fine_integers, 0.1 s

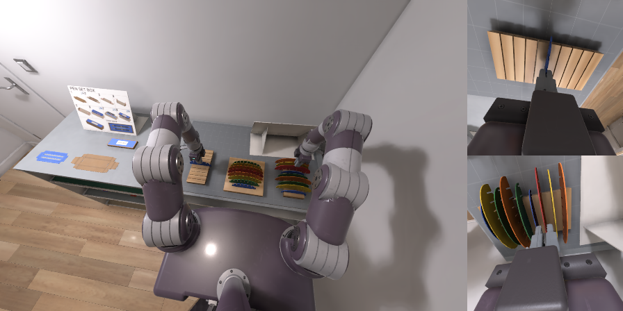R 501 -282 113, -1 0 -100, 100 0 -1, 10. L 456 280 78, 0 1 -100, -100 1 0, 1. Base. Camera 14 10 872, 54 8 -84, 15 -99 0
50141,-28169,11342,-22148,-22139,93,1000,45596,28043,7785,-22119,22268,95,109,0,0,0

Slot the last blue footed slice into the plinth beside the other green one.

50135,-28172,11347,-22147,-22138,87,1000,45579,26842,10186,-22120,22236,46,17,1,-23,0
